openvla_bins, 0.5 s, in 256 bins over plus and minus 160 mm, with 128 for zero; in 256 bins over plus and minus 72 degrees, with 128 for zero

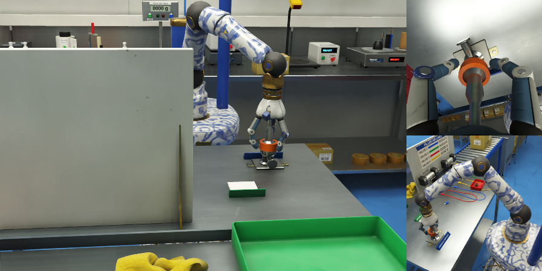R 207 26 1420, -2 95 32, -68 -25 69, 65, tips 0 -40 147, 35 20 147, -35 20 146. Base. Camera 1400, 1 -95 -32

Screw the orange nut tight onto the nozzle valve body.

128 128 128 128 131 129 69 128 142 124 113 119 123 143 120 124 128 128 128
